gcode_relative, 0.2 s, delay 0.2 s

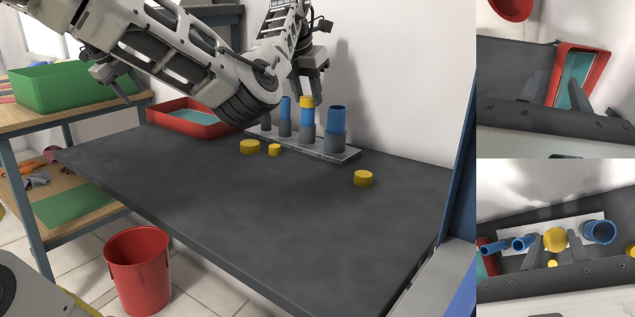R 578 -376 121, 35 -13 -93, -32 -95 0, 39. L 549 111 105, 44 -15 -88, 83 -29 47, 45. Base. Camera -212 -583 335, 82 41 -41, 43 -90 -4

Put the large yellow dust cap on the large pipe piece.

T1 G91 G1 X-0.7 Y0.3 Z-6.0 A0.1 B0.3 C0.0 S30.9
